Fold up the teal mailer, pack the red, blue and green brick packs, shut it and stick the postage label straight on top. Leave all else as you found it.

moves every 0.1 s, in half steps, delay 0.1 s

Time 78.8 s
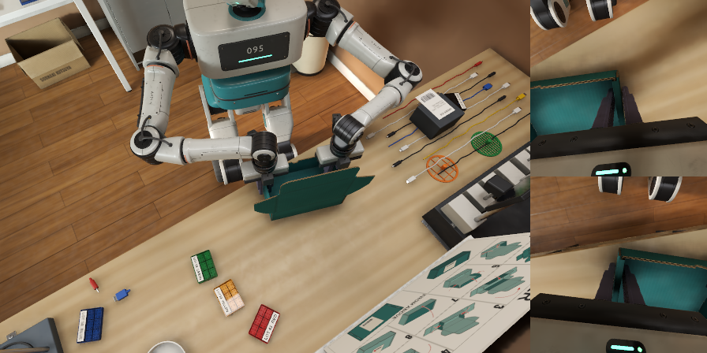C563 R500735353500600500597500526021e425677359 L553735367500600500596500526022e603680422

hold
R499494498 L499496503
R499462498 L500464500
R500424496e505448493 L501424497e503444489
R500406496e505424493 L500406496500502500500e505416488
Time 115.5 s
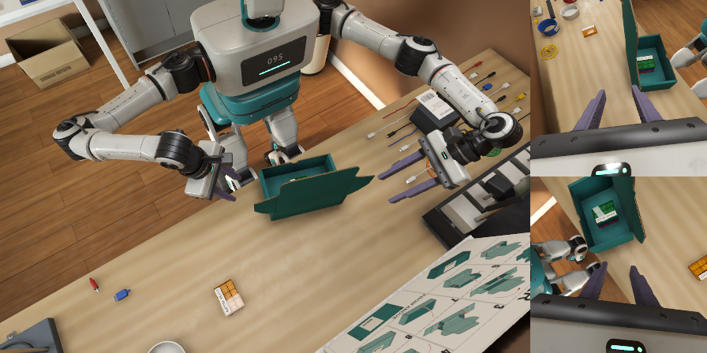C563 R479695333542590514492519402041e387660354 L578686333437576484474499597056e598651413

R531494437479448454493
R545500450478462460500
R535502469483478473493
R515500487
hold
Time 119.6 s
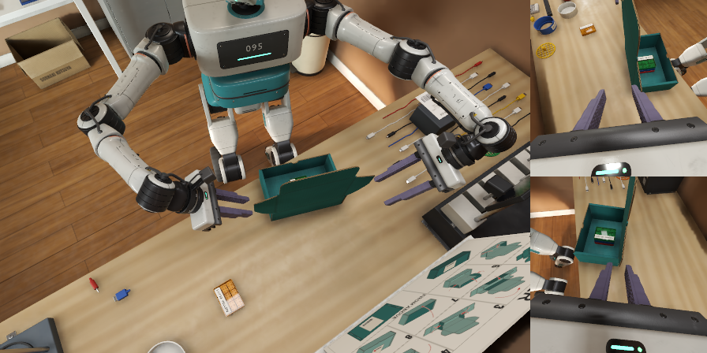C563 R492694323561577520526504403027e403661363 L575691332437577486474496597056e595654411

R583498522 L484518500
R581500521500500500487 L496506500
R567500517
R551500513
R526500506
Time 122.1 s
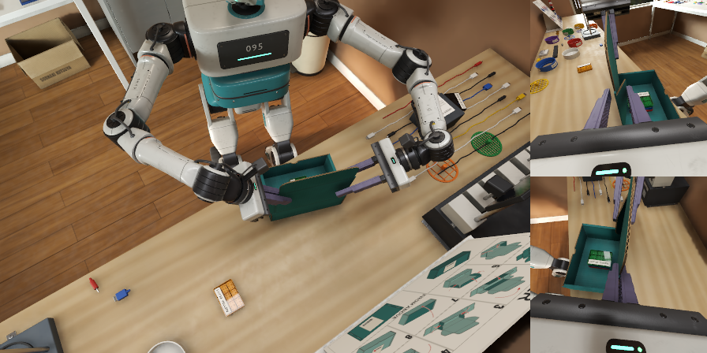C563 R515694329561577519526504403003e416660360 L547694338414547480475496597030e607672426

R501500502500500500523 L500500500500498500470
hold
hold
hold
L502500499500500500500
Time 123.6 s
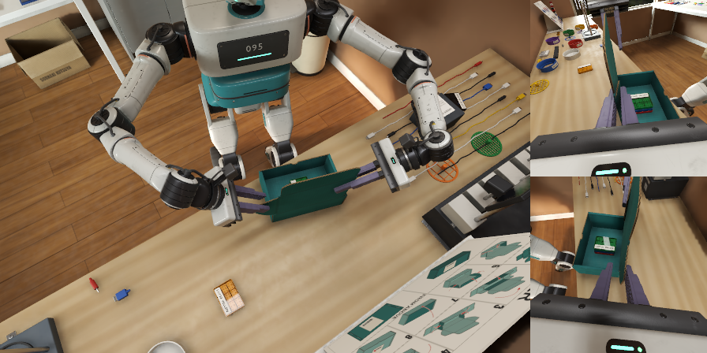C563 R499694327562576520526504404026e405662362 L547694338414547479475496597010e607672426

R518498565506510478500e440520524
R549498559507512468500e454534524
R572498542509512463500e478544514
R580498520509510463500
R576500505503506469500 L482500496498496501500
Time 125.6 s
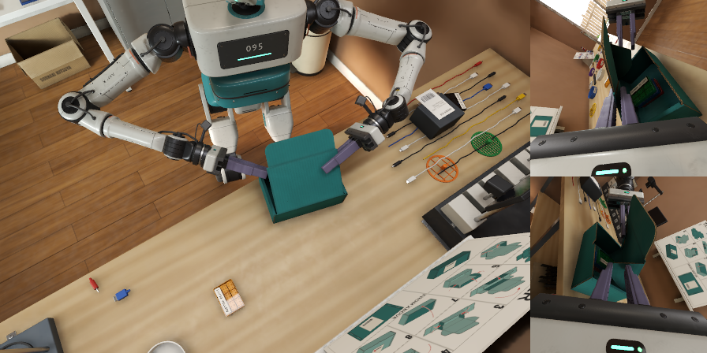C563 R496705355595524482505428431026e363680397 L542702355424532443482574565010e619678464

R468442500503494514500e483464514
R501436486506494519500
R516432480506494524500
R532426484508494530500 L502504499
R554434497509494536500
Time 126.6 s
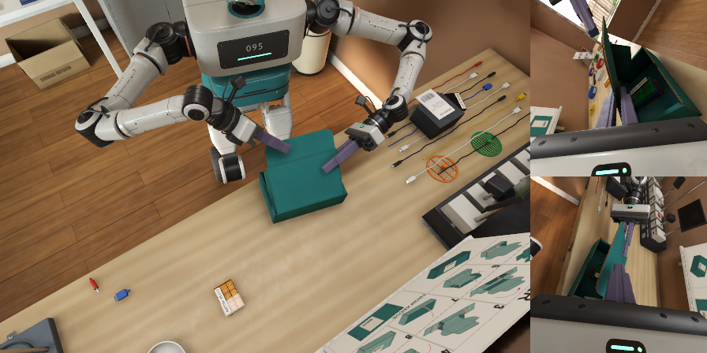C563 R521680361575566497543448426000e400664364 L542702355424533443483573566010e619678464

R596500536500500504500
R579500531501500502500
R556500522
R525502509500500500500
hold
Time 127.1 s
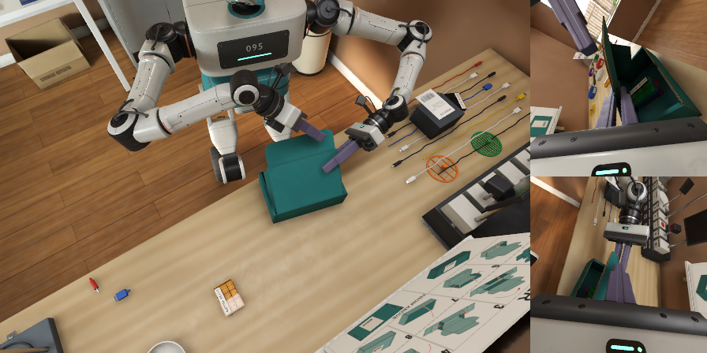C563 R539680369573568497545449426000e419659359 L542702355424533443483573566010e619678464

hold
R496502509502494499500
R495508519502490499500
R494524526
R496542530
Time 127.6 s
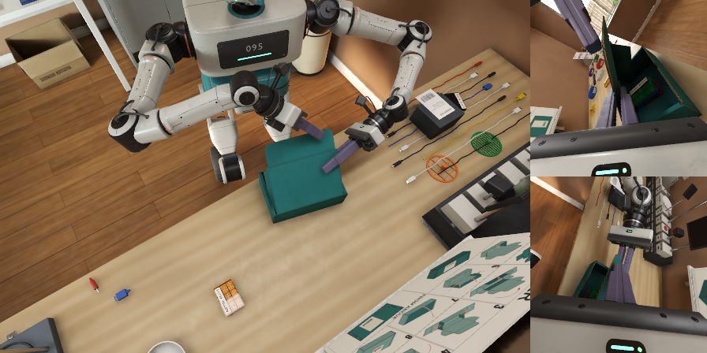C563 R538682371573568501547449428000e419660359 L542702355424533444483573566010e619678464

R495556524
R496566514
R495572503
R495570496
R499560482
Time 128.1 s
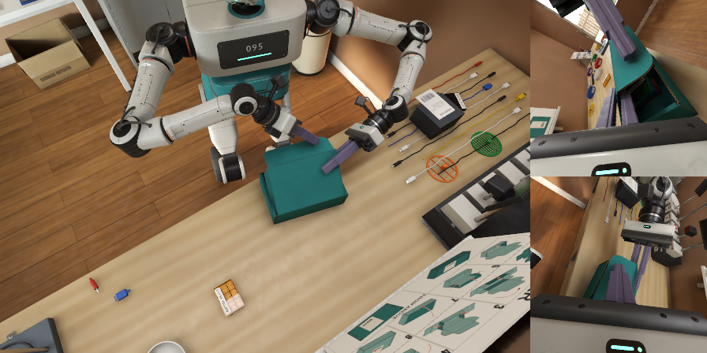C563 R537698375574567501547449428000e416670360 L542703355425534444484574566010e619678464

R504548470 L500496500497500504500
R503538477 L496506509486502499500
R496540497 L493516516474502494500
R494542506 L493522520466502492500
R494542506 L495526519463502491500
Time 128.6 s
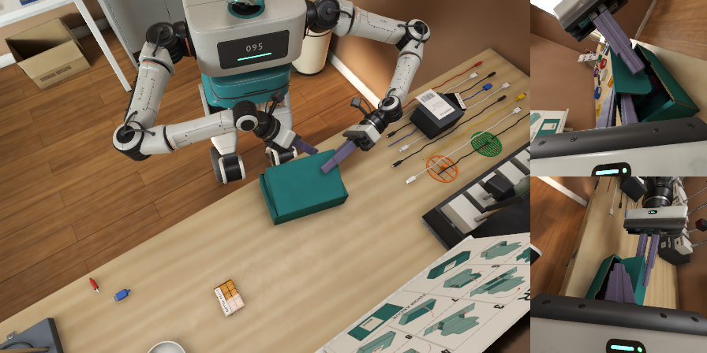C563 R538707373574567501548449428000e415675361 L541705357426528439486583554010e619680467

R497538502 L495526516466502489500
R495528503 L496524514475502491500
R481504511 L496516509485504494500
R467476519
R460448511e466464501
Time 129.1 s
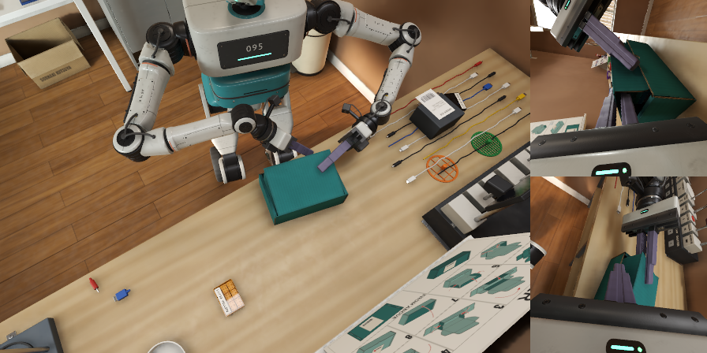C563 R534713376573568501548450428000e413679362 L540710359427518434493594533010e617687473

R464432497501502502500
R471438477510508510500
R481454462521516521500
R495476455530522529500
R503498452535526533500
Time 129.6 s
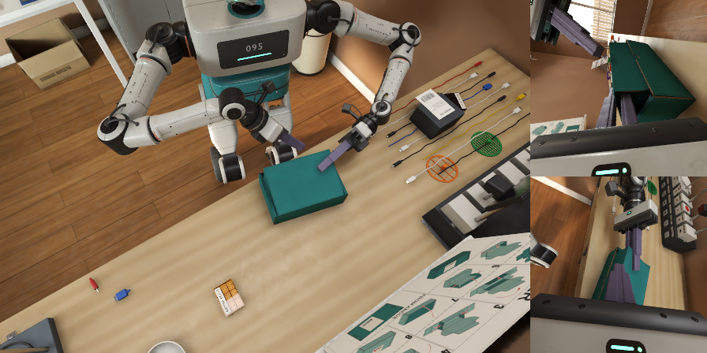C563 R527698370563577504544467417000e412665360 L540710359427518434493594533010e616687473

R508508452535526533500
R508512457533526530500
R504524470523518521500
R502534483511510512500
R500526491
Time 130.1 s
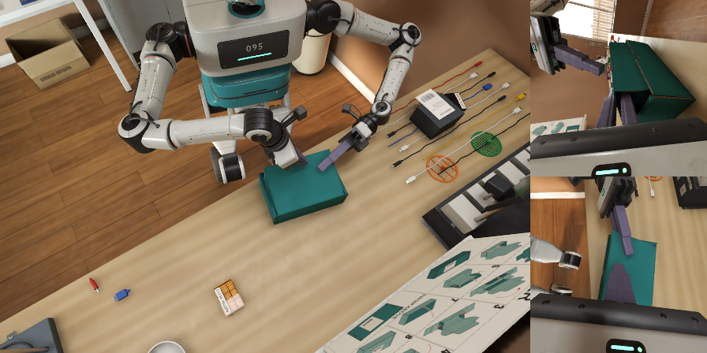C563 R528702360546588515532499405000e425661359 L540710359427518434493594533010e616687473

hold
R500500500500500500500
hold
R502500499
hold
R501506502
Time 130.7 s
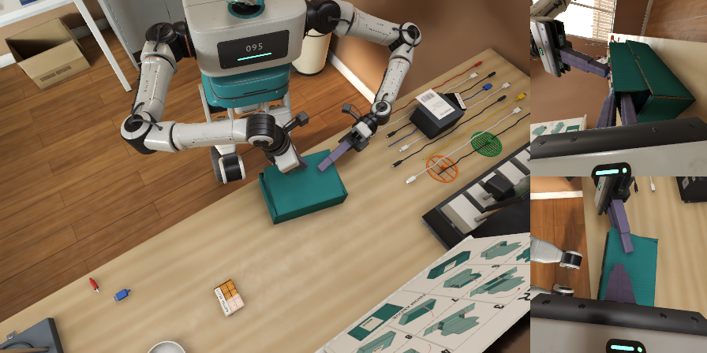C563 R528704360545588515531500405000e426662359 L540710359427518434493594533010e616687473

R502510503500498500500 L501502502502500499511
hold
hold
hold
L504500503
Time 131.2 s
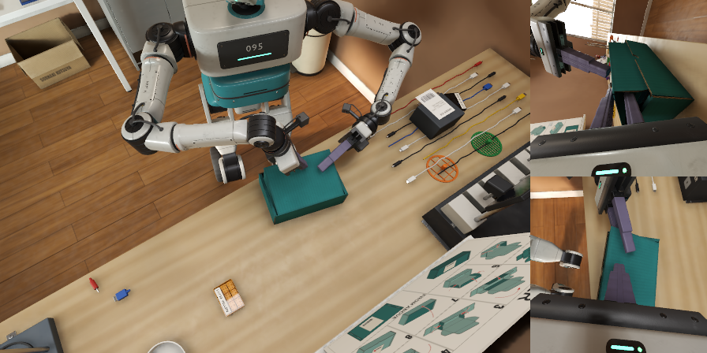C563 R528705360545588515532500405000e426663359 L540711360427519434494594534021e617687473

R501504502 L518498513
R499504503 L538496527e501486538
R499506503 L556494539
R497510504 L567492545
R497512504 L555488538499498503500
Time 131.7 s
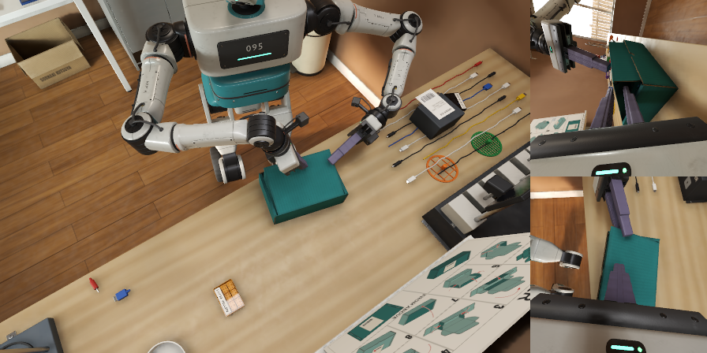C563 R528706361545588515532500405000e425663359 L552709368427519434494594534021e618679484

R497512504 L540484526
R499512503 L532484521502500503500
R499512503 L530482520503500505500e493498529
R499512503 L528482521502498503500e487516535
R497518504 L532480524506494510500e478534547
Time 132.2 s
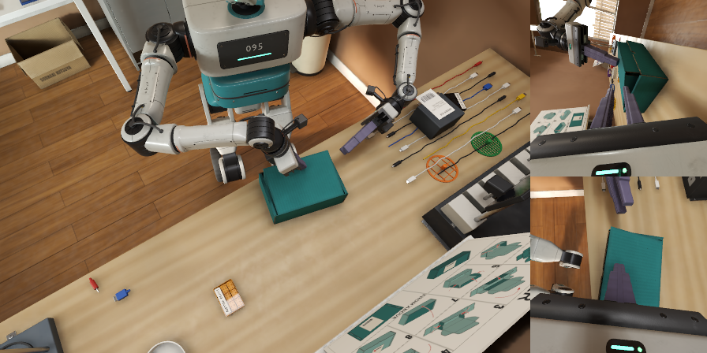C563 R528709361545588515532500405000e425664359 L560705374427517434490593535021e617674490

R497528506 L542474534519484533500e457564567
R498538508 L551472542529476552508e445566581
R499534507 L550474545534474561500e445542577
R501524502 L548476544533474564500e440534573
R505512488 L548478544532472565500e429540570
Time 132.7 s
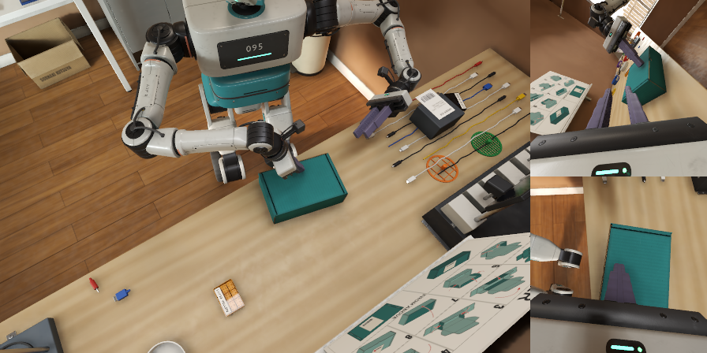C563 R527717363545588515532500405000e423668359 L573698385436506423448570548029e605687509

R509506472 L550482545530474566500e421546563
R514506455 L553488546528474567500e415548552
R517506445 L551490547528474567500e409544546
R518506442 L553492550526474568500e409538537
R517506445 L554496552522474568500e409532530
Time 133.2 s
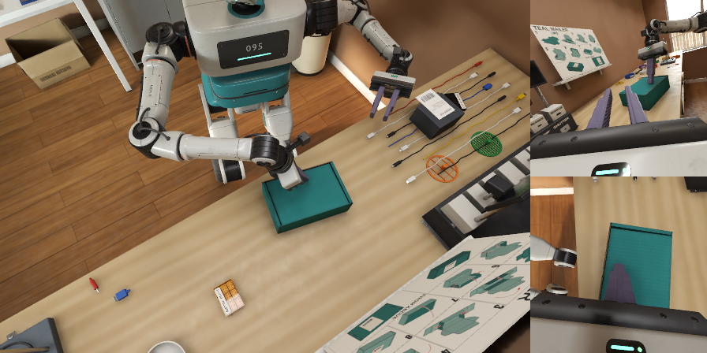C563 R531717352545588516532501405000e429669359 L589694400462495408408503538029e577700527

R513506454 L557500553520474569500e410530523
R510506465 L556502556520472569500e411526518
R504506479 L556506558518472568500e411522513
L555510561514470570500e414518507
L556510563511468569500e418516500
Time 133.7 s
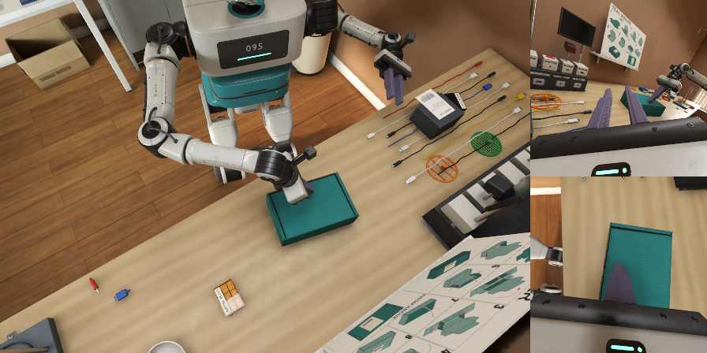C563 R534717345545588516532501405000e433668359 L603695415489496401418444511029e557706532

L556512567509466569500e425512496
L555516570506466568500e429512492
L552518572503464567500e433514487
L549518571500462566500e437514482
L545516569497462561500e448512481
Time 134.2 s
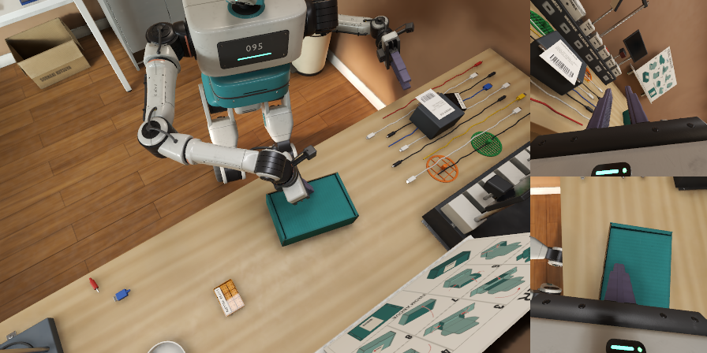C563 R534717345545588516532500405000e433668359 L619699437527507404476404487029e533710529

L538514559496468550500e463510484
L527512544497476536500e477508488
L514506522498488517500e490504494
L505502504500496504500e497502499
Le498500501
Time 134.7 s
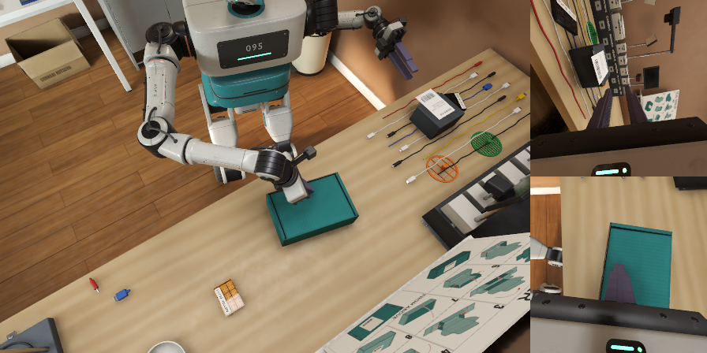C563 R534717345545588516532500405000e433668359 L625702447541514410506401487029e527712526

L499500498500500500500
R501500497 L503504498
R500484496 L516518496
R496466489497500499500 L529532495
R486458471495500498500 L539544496
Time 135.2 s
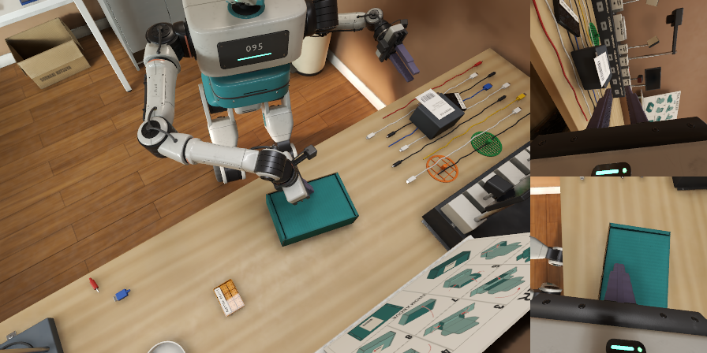C563 R533715344545588515532500405000e434667359 L628705447541514410506401487029e528713526

R474462450490500499500 L546550492499500498500
R468472435488500495500 L548548483
R465478430488500495500 L543538471
R464482428488500495500 L532522466
R467482433486500496500 L519510469500498500472
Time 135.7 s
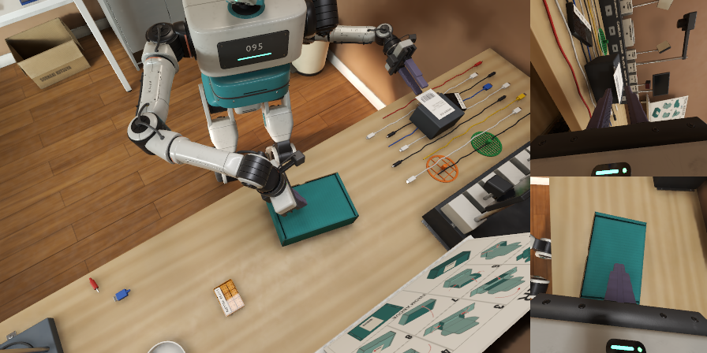C563 R525706327548588506532489406000e428662359 L640717441541513410505401488029e541719521

R472486447489500497500 L506502483
R481490462492500498500
R492494482 Le506474527
R498498497 Le513454548
Le516448549
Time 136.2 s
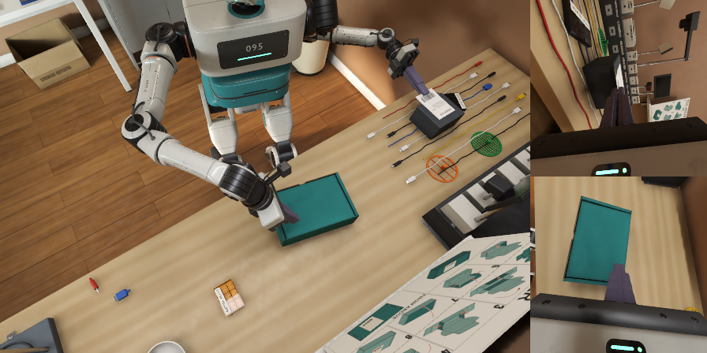C563 R520703318550587500532482407000e426661359 L641716438542512410505401489000e543715526

Le517448543
Le518446540
Le521446537
L499496503
L497472506
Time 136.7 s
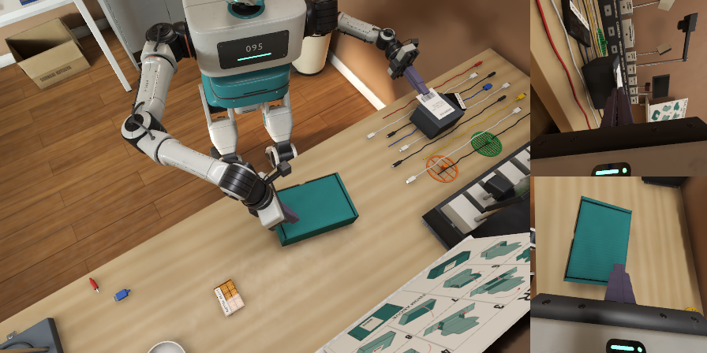C563 R520703318550587500532482407000e426662359 L641716438542512410505401490000e546705534

L484452495499502498500e489496501
L460452461491504496500e471542473
L444462428483504494500e469560460
L438472409479504491500e475554459
L436480403481504490500e483550457
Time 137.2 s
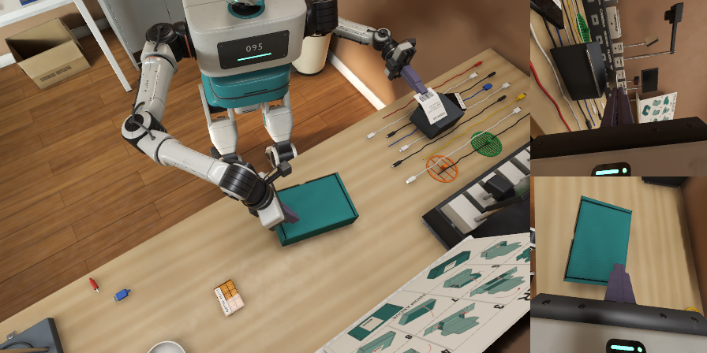C563 R520703318549587500532482407000e426662359 L632706428540503408502400498000e542709531

L437486400483506494500
L439490399485506494500
L441494398488504495500
L445496402494504497500
L452498414497506499500
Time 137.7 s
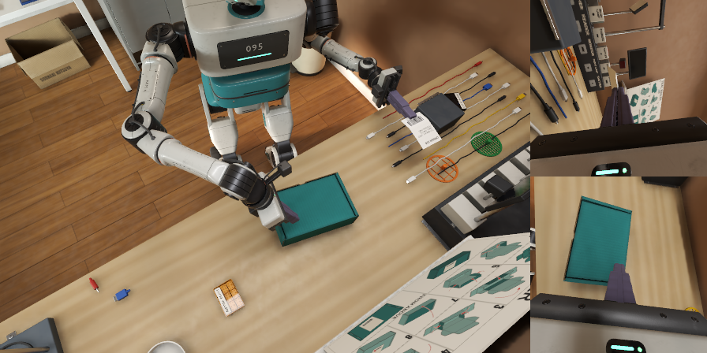C563 R520703318549587500532482407000e426661359 L614702397536486408495401513000e545721519

L458500425
L455500424501504502500e673440506
L445502414501506502500e656462459
L440506405e608504419
L436504403502504499500e566530401
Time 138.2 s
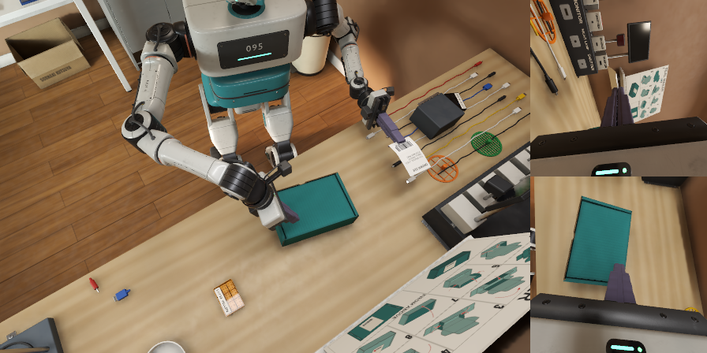C563 R520703318549587500532482407000e426661359 L601702376532485407496401514000e576714516

L429502407503506501500
L424502410501506502500
L416500416500508500500
L409500423500508500500
L399500435501508502500
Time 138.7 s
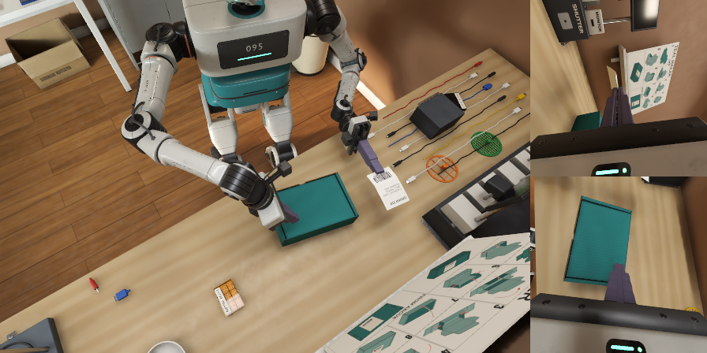C563 R520703318549587500532482407000e426661359 L578702349528486405496401514000e582728482

L390500447505508504500
L385500463509508504500
L382500481515508503500
L382500495521506504500
L384500505524506505500e439516445
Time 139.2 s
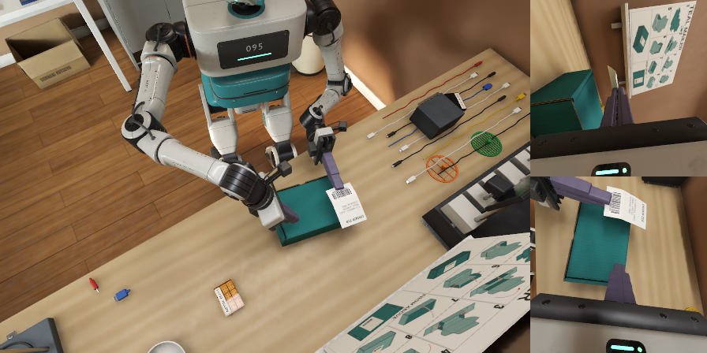C563 R520703318549587500532482407000e426661359 L549702340523495403500400505000e571734467

L392500512522506506500e439512452
L414500514519506505500e438508464
L441498510513504502500e453504478
L473500506505502502500e481502490
Le496500497
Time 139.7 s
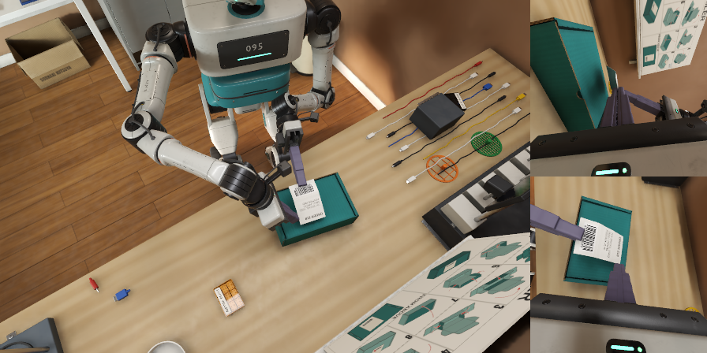C563 R520703318550587500532482407000e426661359 L526702342519512403504401488000e554737455

hold
hold
L500500500
R502500499
R515504506 L500508500
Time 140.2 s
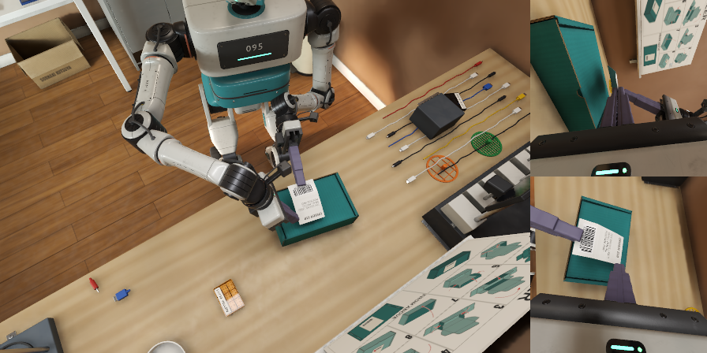C563 R520703318550587500532482407000e426661359 L526703342519513403504401488000e553737455

R532508512 L503520501
R546514518 L503530501
R556518522 L503534501
R552532519 L503532501
R537548513 L503524501
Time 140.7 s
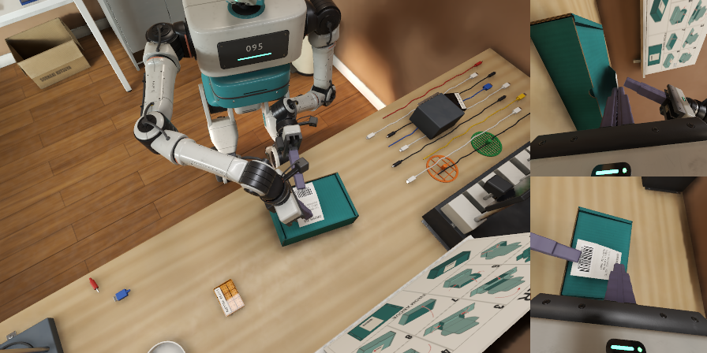C563 R532707322550587501532482407000e433662359 L527709343519513403504401488000e555738458

R519550505 L500512500
R505538502 L500506500500500500514
R500522500
hold
hold
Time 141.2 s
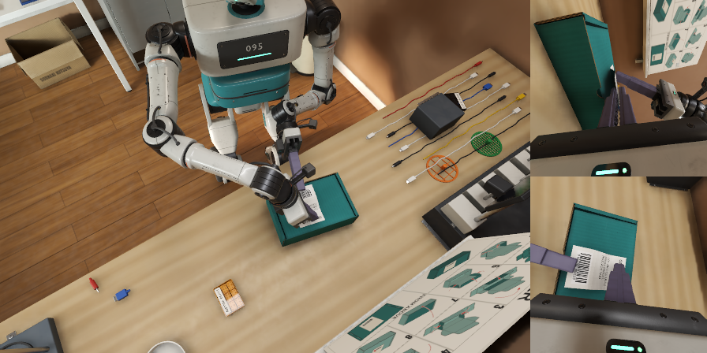C563 R535716324550587500532482407000e437667360 L527712343519512403504401488015e556738461

hold
Le514496488
Le530492476
L500498500e535488473
L499498514e525492491
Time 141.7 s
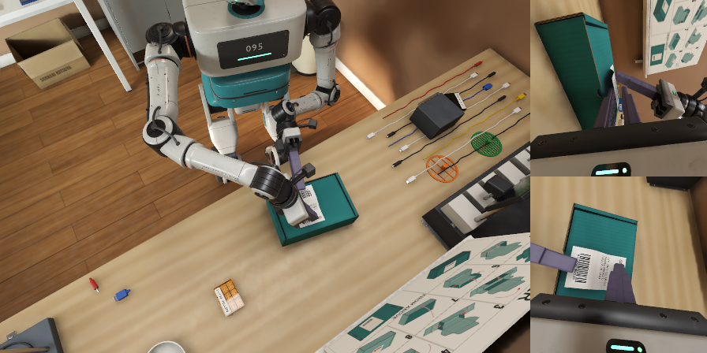C563 R535716324550587500532482407000e437667360 L527712343519512403504401488015e559737458

L497496531
L492496548
L485502552
L488518536e508500523
L495536512e518496513
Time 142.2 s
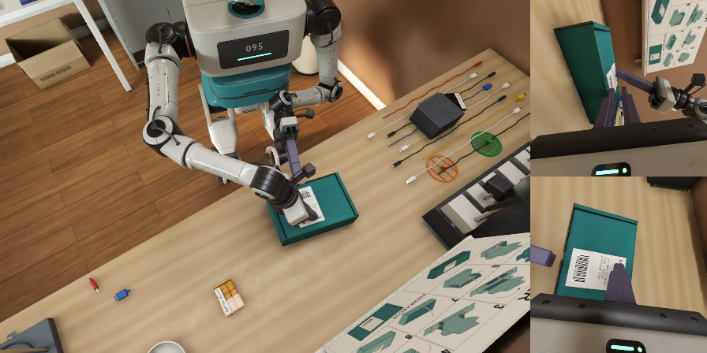C563 R535716324550587500532482407000e437667360 L524712353518512402505401488015e562737463

R495506507 L502536492e514496504
R490508519 L505522481
R485508538501498502500 L507508484
R481510556
R479510565 L502502495
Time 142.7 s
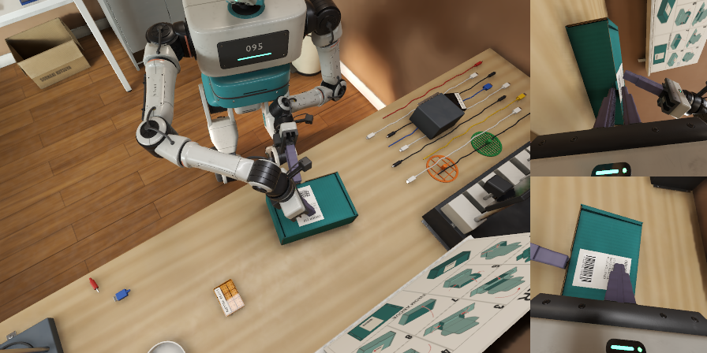C563 R533716329550587500532481407000e433668359 L525718352519512403504401489014e565736464

R478510567
R479510560
R483508551 L503502496
R486488533 L513494511
R489460513504500503530 L526480529
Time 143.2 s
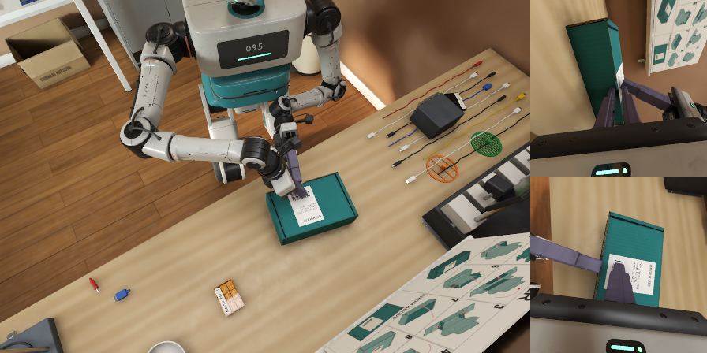C563 R528716344550587500532482407000e422668359 L526717353519512403504401488015e566736465

R479440491 L534458532
R458442478e470466500 L538442522500500500516
R446448469 L534442511
R446452469 L525454509
R453460474 L515474506
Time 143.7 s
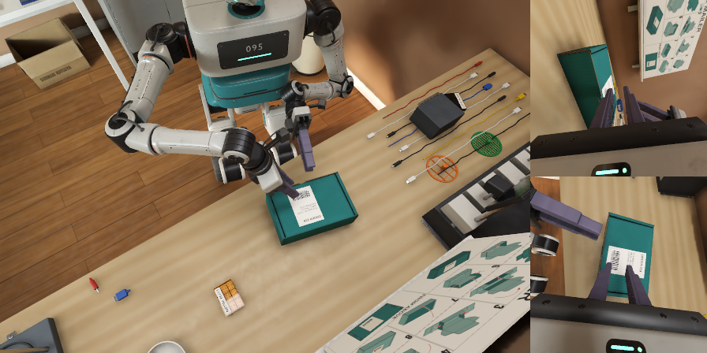C563 R518702339549587501532483407030e416661360 L534705358518513403504401488030e572734466

R460472479
R477484488
L500500500
hold
hold
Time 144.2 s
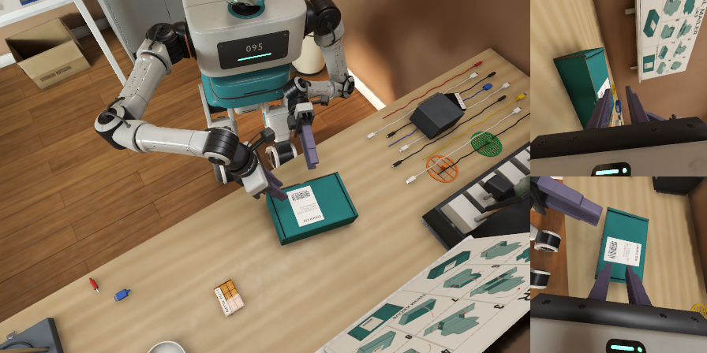C563 R511696335549587501532483407030e411659361 L536703359519513403504401488031e573734465

hold
hold
hold
hold
hold
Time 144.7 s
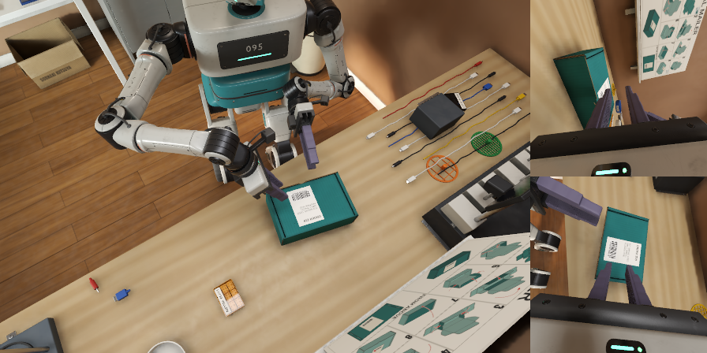C563 R511696335549587501532483407030e411659361 L536703359519512403504401488031e573734465

hold
